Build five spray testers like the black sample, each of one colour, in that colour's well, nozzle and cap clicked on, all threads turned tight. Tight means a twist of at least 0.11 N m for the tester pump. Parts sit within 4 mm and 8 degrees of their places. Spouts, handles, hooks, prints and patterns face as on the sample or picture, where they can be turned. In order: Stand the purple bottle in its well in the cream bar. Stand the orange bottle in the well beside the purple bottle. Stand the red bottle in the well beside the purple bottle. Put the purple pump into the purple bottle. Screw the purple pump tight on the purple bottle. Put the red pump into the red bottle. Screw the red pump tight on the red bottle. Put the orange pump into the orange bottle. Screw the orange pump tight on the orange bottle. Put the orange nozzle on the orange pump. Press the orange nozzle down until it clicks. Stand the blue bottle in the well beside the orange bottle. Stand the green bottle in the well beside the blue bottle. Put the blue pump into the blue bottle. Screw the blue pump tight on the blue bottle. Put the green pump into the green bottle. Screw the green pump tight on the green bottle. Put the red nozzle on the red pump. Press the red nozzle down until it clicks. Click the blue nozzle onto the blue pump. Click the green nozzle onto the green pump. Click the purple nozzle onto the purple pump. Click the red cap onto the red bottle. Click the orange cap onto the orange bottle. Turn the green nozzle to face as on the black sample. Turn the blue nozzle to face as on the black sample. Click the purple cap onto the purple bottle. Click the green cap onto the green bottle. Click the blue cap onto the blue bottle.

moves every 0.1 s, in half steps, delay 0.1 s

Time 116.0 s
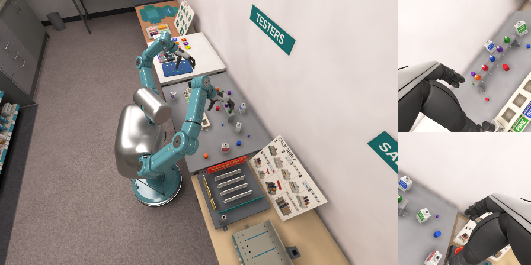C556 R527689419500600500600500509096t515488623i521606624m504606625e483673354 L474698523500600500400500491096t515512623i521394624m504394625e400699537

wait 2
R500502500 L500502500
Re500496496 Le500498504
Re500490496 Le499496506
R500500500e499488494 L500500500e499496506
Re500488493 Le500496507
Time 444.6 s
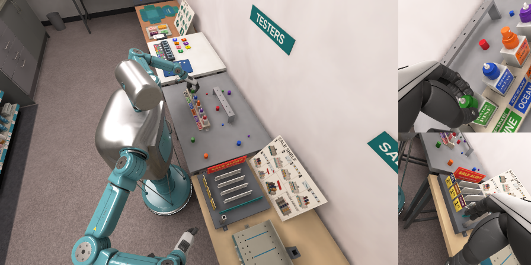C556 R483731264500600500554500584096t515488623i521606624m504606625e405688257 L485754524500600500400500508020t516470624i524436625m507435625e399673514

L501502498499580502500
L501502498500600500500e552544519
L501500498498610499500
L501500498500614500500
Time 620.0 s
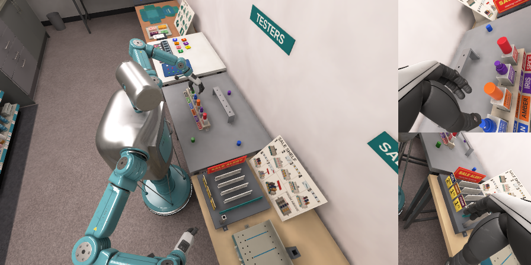C556 R483731264500600500554500584096t515488623i524605624m504606625e405688257 L492734504501600499407501536038t515480624i524427625m506427625e405659515

L471508583
L474514571
L483520550
L491522530502500501500
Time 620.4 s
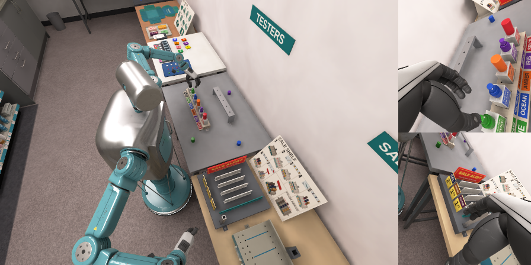C556 R483731264500600500554500584096t515488623i524605624m504606625e405688257 L486735520501600499407501536038t515480624i524427625m507427625e400664513

L497514512
hold
L500500500
hold
L500504500t500498500i500501500m500502500
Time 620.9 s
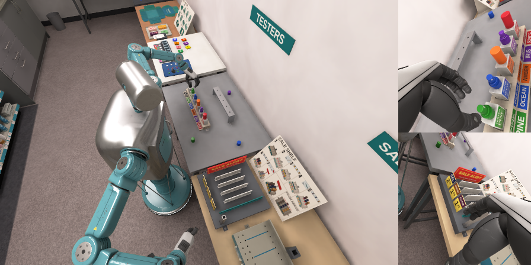C556 R483731264500600500554500584096t515488623i524605624m504606625e405688257 L485738524500600500407501536038t515480624i524427625m507427625e400665514

L500512500t500492500i500507500m500508500
L500522500501500503500t500489500i500510500m500512500
L500530500t500489500i500511500m500511500
L500534500t500499500i499500500m500501500
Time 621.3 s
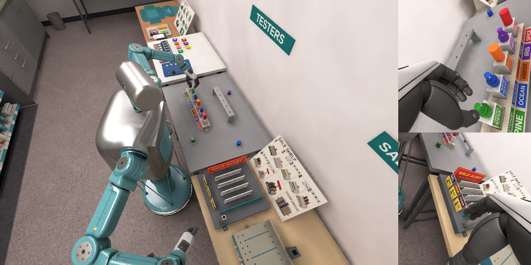C556 R483731264500600500554500584096t515488623i524605624m504606625e405688257 L485741524499600500407499536022t515472624i524435625m507436625e401666514

L500530500t500494499i500502500m499503499
L500524500t500499500i500503500m500501500
L500516500t500498500i501504500
L500510500i500501500
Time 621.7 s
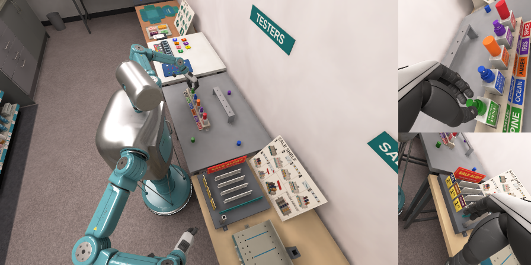C556 R483731264500600500554500584096t515488623i524605624m504606625e405688257 L485747524499600500407499536014t515468624i524438625m506439625e403668515

Lt501493498i499502499m500504498
Lt500501500i499500500m500501500
Lt500496499i500503499m499502499
Lt501492498i500505499m499504499
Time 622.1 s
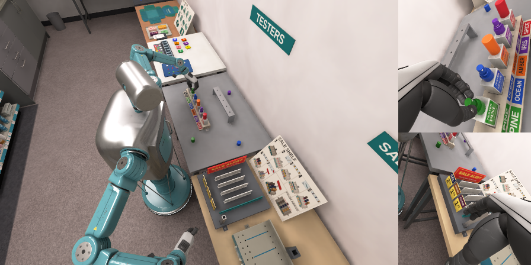C556 R483731264500600500554500584096t515488623i524605624m504606625e405688257 L485748524499600500407499536011t516466623i523440625m507440625e403668516

Lt501487496i499507498m499506497
Lt501491497i499504499m500504498
Lt500495498m500503499
L500500500501500498500t500496499m500502500
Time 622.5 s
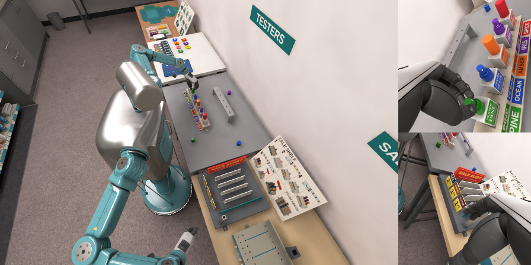C556 R483731264500600500554500584096t515488623i524605624m504606625e405688257 L485748524499600500407499536007t516464623i523441625m506442624e403668516

Lt500497499i500503499
Lt500497500i500502500m500501500
hold
hold
L500500500i500503499m500502499
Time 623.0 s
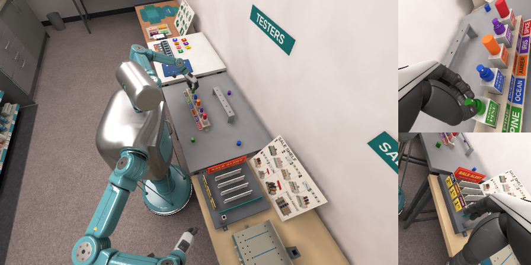C556 R483731264500600500554500584096t515488623i524605624m504606625e405688257 L485748524500600500407500536009t515465624i524441625m506442625e403668515

hold
hold
L500500500498510499500t501492498i499504499m500504499
L500500500498524499500t501489496i498505498m500505498
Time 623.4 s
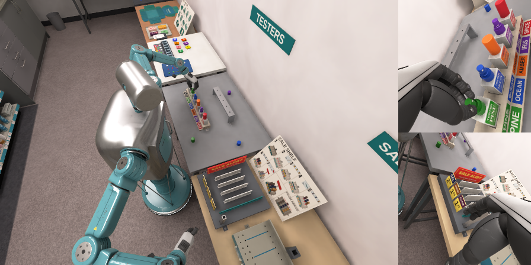C556 R483731264500600500554500584096t515488623i524605624m504606625e405688257 L485748524500600500407500537008t515465624i524442625m506442625e403668515

L502500501500536500500i498506498
L500500500500544500500m500505498
L502500501500552500500t500490497i499507498
L502500501500556500500
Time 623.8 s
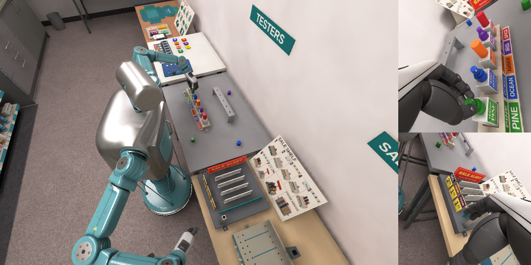C556 R483731264500600500554500584096t515488623i524605624m504606625e405688257 L485748524501600500421501561007t517464623i523441625m506444624e406672517

L500500500500558500500
L500500500500558500500m500503499
L500500500502558501500t498489497
L502502501502556501500t498489496i499508497
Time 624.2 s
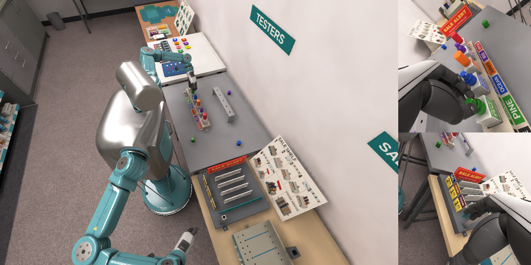C556 R483731264500600500554500584096t515488623i524605624m504606625e405688257 L485748524501600500454501589006t517464624i524441625m506444624e415675520

L502502501500552500500
L500500500500544500500t498488496m500504498
L500500500500534500500t498487495i498508497
L500500500500524500500
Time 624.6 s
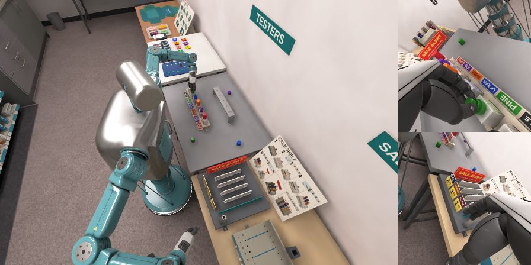C556 R483731264500600500554500584096t515488623i524605624m504606625e405688257 L485748524501600500488501599006t517464624i524442625m506444624e425675522

L500500500502512501500t497487495
hold
L500500500500500500500
Lt498486495i498509497m500505498
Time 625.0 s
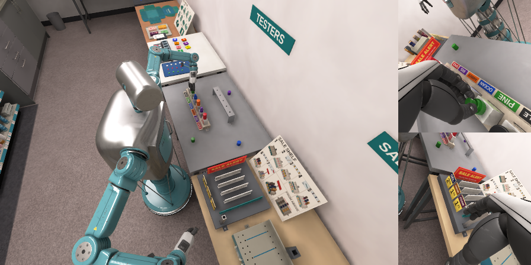C556 R483731264500600500554500584096t515488623i524605624m504606625e405688257 L485748524501600500496500600006t517463623i524442625m506444625e428675522

Lt498485495i498510497m500506498
Lt498489496i499507497m500504498
L501500498t499496499i500502499m500502499
Lt500501500i500499500m500499500
Lt500501500i500498500
Lt500502500i499498500m500498500
Lt499502500i500498500m500497500
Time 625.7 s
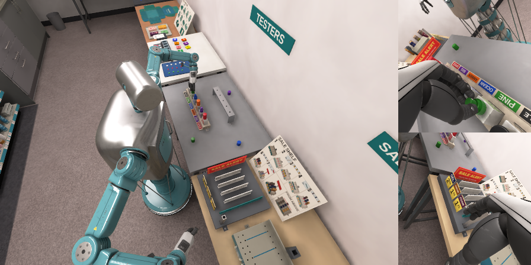C556 R483731264500600500554500584096t515488623i524605624m504606625e405688257 L485748524501600500496500600009t517465624i524440625m506443625e428675522

Lt499506500i500494500m500492500
Lt499512500i500488500m500484500
Lt499512500i500485499m500482500
Li499492500m500490500
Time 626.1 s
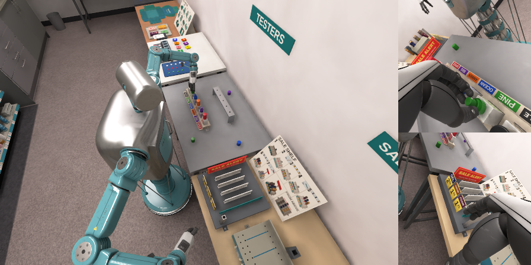C556 R483731264500600500554500584096t515488623i524605624m504606625e405688257 L485748524501600500496500600017t517469624i524436625m506438625e428675522

Li500498500m500498500
hold
hold
L498498499
L499498497
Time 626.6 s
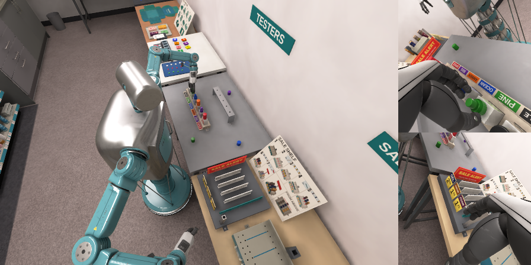C556 R483731264500600500554500584096t515488623i524605624m504606625e405688257 L485748524501600500496500600038t516479624i524426625m506426625e428675522

L499496497
L501494498
L500482500500498500500
L500468500500496500500
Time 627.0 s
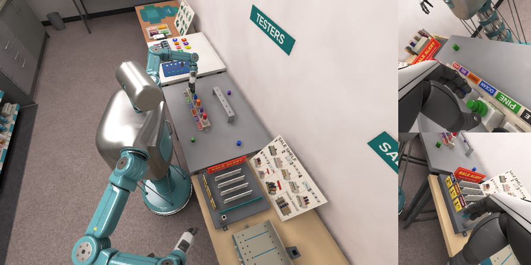C556 R483731264500600500554500584096t515488623i524605624m504606625e405688257 L485747523501600500495500600038t516479624i524426625m506426625e427675522

L506454483500492500500
L514448459500490500500
L519462439500490500500
L521484433500492500500e491504499
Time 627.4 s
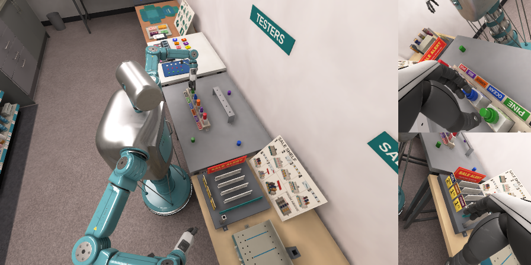C556 R483731264500600500554500584096t515488623i524605624m504606625e405688257 L487738519501600500490500600038t516479624i524427625m506426625e424674522

L517502447499494502500e500506500
L511512467497496501500
L503510483
L501504494
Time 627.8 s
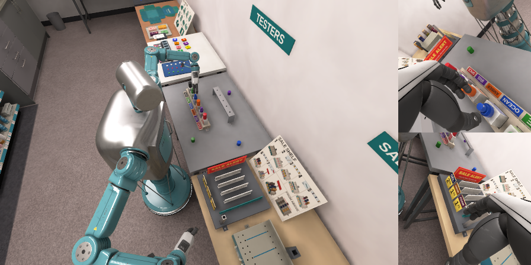C556 R483731264500600500554500584096t515488623i524605624m504606625e405688257 L490737508500600500486500599038t516479624i524427625m506426625e423675522

hold
hold
L499512502500498500500t499495500i500505500m501504500
L499524502502498501500t499490500i500511500m501510500
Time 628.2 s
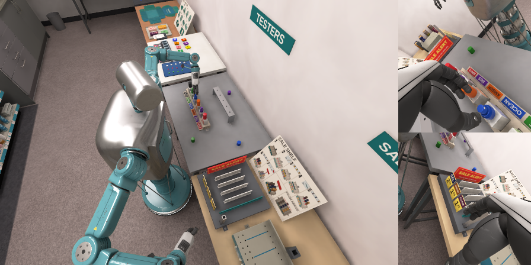C556 R483731264500600500554500584096t515488623i524605624m504606625e405688257 L490738508500600499485501599038t516479624i524427625m506426625e423675522

L500532500t500489500i500511500m500511500
L500534500t500496500i500504500m500504500
L500530500t501497500i499501500m500501500
L500524500t500501500i500502500m500501500
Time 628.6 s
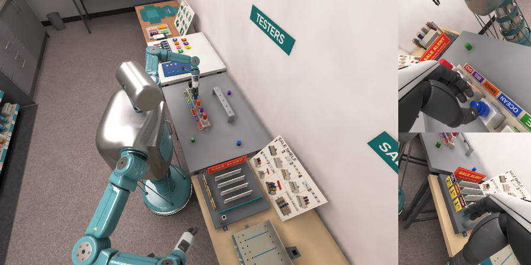C556 R483731264500600500554500584096t515488623i524605624m504606625e405688257 L490745508500600500485500599019t515470624i524436625m506436625e424675522

L500516500t500498500i500504500m500504500
L500510500t500497500
Lm500501500
Lt501491498i499504499m500503499
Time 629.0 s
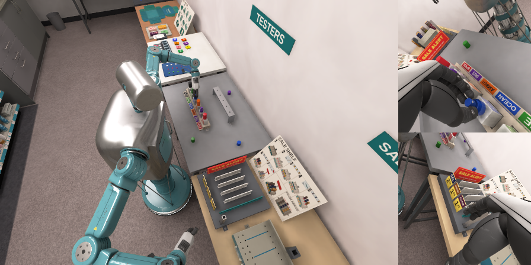C556 R483731264500600500554500584096t515488623i524605624m504606625e405688257 L490748508500600500485500599014t515468624i524440625m507439625e425675522

Lt500501500i500501500m500500501
Lt500496499i499503499m500503499
Lt500492497i499505498m500504498
Lt501489497i499506498m499505498
Lt501491497
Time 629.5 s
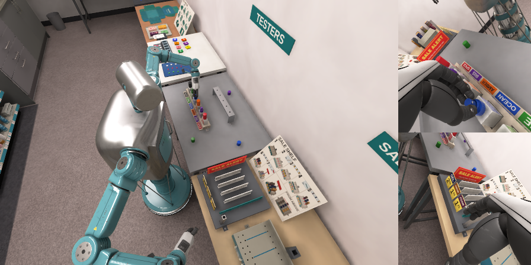C556 R483731264500600500554500584096t515488623i524605624m504606625e405688257 L490748508500600500485500599009t515465623i523442625m507440624e425675522

Lt501494498i499504499
Lt500495499m500503499
Lt500496499i499503499
hold
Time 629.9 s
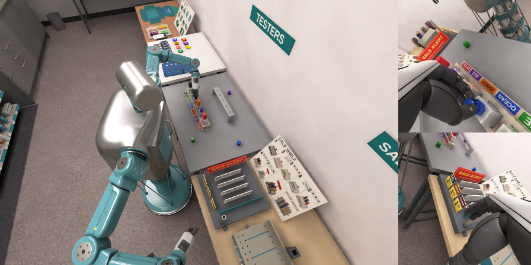C556 R483731264500600500554500584096t515488623i524605624m504606625e405688257 L490748508500600500485500599008t516464623i523442625m506441624e425675522

hold
L500500500500490500500t501491498i500505499m500504499
L500500500500478500500t501487496i499507498m500506498
L500500500498464499500
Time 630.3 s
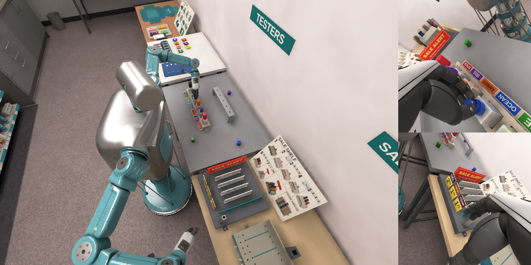C556 R483731264500600500554500584096t515488623i524605624m504606625e405688257 L490748508500600500480500598007t515464624i524442625m506441625e425675522

L500500500498454499500t501487495i498508497m500507497
L500500500500448500500e450500490
L500500500500444500500t503487496i499507498
L498502499500442500500t503490497i499505499m500506498
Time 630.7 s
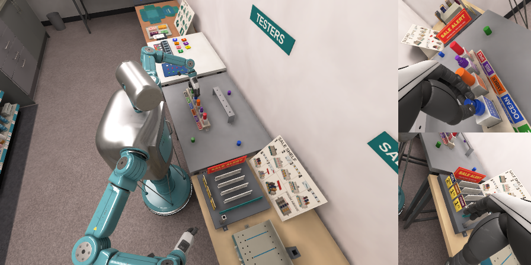C556 R483731264500600500554500584096t515488623i524605624m504606625e405688257 L490748508500600500448500585006t513463623i523444625m506441625e417674520

L498502499500444500500t504490497i499504499
L500500500500448500500t504489496m499507497
L500500500500454500500t505487496i499506498m499508497
L500502500500466500500t505486495m499509496
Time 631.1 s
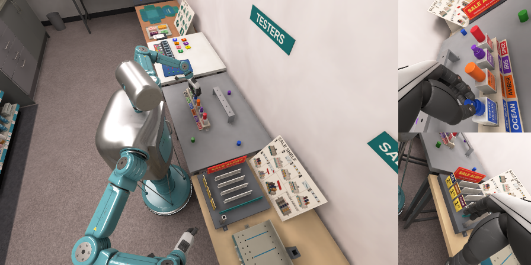C556 R483731264500600500554500584096t515488623i524605624m504606625e405688257 L490748507500600500419500558006t513463623i523444625m506441625e408672518

L500502500498476499500
hold
L499500502500496500500
hold
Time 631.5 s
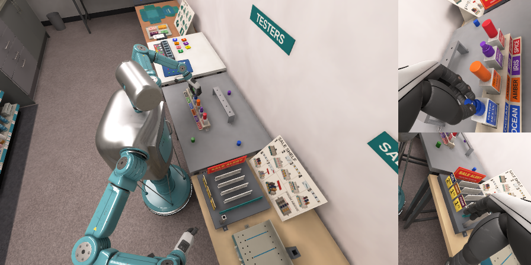C556 R483731264500600500554500584096t515488623i524605624m504606625e405688257 L490748507500600499411501546006t514463623i524444625m506441625e406669517

Lt504486495i498507497
hold
hold
L500502500
Lt505485494
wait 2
L502502501t502492498i499504499m500504498
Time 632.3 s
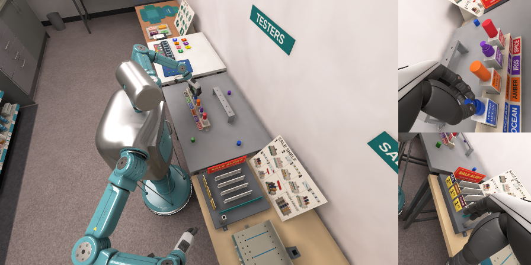C556 R483731264500600500554500584096t515488623i524605624m504606625e405688257 L490748507500600500411500546006t515463623i524444625m506441625e406669517

Lt499500500i500501500m500501500
Lt500501500i500499500m500499500
Lt500501500i500498500m500498500
Lt501502500i500497500m500498500
Lt501502500i500497500m500497500
Lt501510500i500489500m500491500
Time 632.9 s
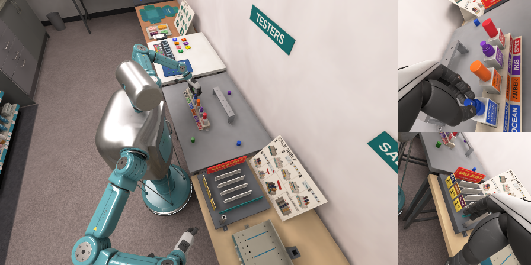C556 R483731264500600500554500584096t515488623i524605624m504606625e405688257 L490748507500600500411500546011t514466624i524442625m506438625e406669517

Lt501513501i501482500m500485500
Li500485500m500488500
Li500494500m500495500
Lm500501500
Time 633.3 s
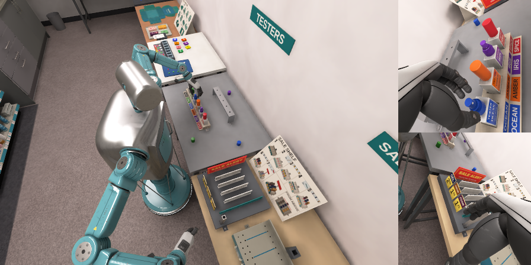C556 R483731264500600500554500584096t515488623i524605624m504606625e405688257 L490748507500600500411500546038t515478624i524425625m506425625e406669517

hold
Lt500501500
L501498498
L503496499
L503494499
L500488500
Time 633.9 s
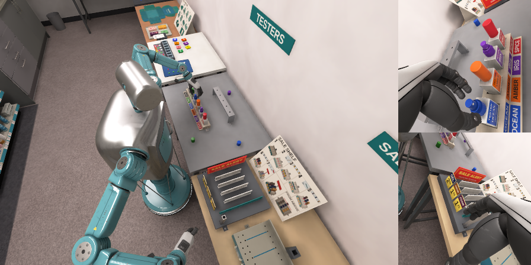C556 R483731264500600500554500584096t515488623i524605624m504606625e405688257 L490748507500600500411500546038t515479625i524426625m506427625e406668517

L496476502500502500500
L492462516500504500500
L487450536500506500500
L482454555501508498500
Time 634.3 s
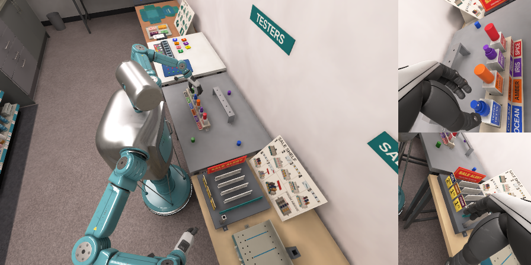C556 R483731264500600500554500584096t515488623i524605624m504606625e405688257 L490743509500600500412500547038t515480625i524426625m506427625e404668516

L478474564500508500500
L481494561500506500500
L487510544
L492514524500502500500
